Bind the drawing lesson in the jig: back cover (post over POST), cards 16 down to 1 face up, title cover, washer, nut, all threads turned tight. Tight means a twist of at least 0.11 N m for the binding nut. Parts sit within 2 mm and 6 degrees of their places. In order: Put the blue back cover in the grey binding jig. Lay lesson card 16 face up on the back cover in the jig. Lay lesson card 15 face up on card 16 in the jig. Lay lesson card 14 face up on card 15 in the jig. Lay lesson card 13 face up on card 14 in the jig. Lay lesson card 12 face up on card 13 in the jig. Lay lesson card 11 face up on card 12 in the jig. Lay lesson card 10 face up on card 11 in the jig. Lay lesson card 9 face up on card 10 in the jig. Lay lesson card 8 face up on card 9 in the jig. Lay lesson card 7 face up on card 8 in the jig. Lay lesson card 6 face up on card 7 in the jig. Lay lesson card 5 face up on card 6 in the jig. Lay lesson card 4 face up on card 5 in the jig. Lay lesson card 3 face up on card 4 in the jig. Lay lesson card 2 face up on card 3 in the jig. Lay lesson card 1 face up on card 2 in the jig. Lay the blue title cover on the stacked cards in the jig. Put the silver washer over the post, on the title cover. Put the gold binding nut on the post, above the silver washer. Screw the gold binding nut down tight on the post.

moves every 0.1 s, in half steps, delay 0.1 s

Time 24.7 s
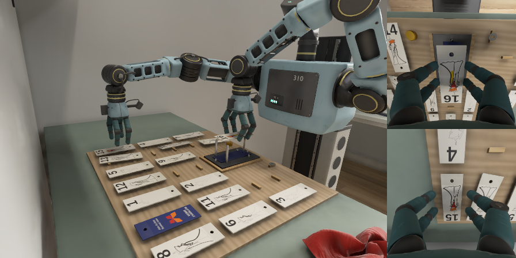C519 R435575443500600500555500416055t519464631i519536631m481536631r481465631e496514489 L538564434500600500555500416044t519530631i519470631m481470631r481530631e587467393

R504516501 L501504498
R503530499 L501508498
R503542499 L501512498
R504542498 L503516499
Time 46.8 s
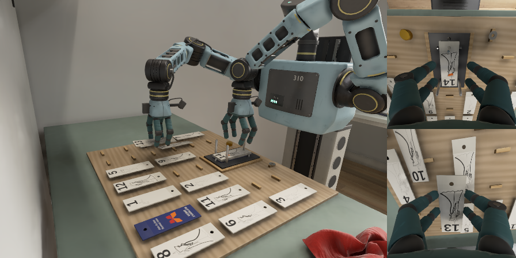C519 R475568428499600499545500411044t519470631i519530631m481530631r481470631e498498500 L538565431500600500554500416055t519536631i519465631m481465631r481536631e588466393

R643468514501492498500 L462492355
R645470515501492498500 L461506349
R646478513 L460522351
R648486515502494497500 L461536352
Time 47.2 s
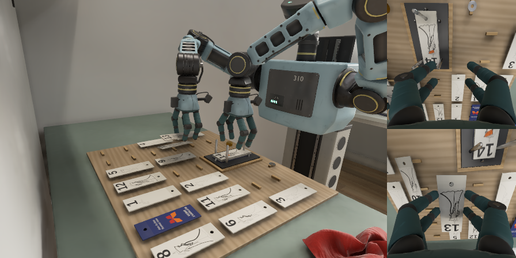C519 R497563430499600499549500413044t519470631i519530631m481530631r481470631e501491505 L532562410500600501554501416055t519536631i519464631m481465631r481536631e592469381

R648494515502494497500 L462550357e489564422
R646498513501492498500 L463556363e489582410
R637500512499492497500e536450469 L469554379e493590412
R623500512e557428464 L476546398e500586427
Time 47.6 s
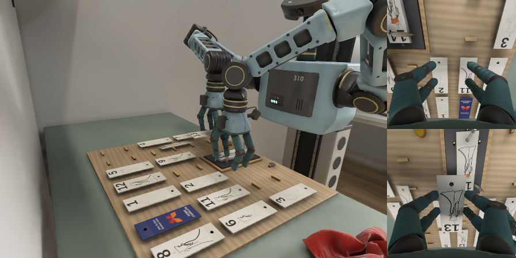C519 R519562432499600500551501414044t519470631i519530631m481530631r481470631e504486504 L525568388501600501554501416055t519536631i519464631m481465631r481536631e591478369

R595500510499496497500e563428468 L484532428e499566448
R566500509e554444474 L490520454e501546467
R540504506501498498500e534468482 L494512477
R519508504e516484487 L497506491
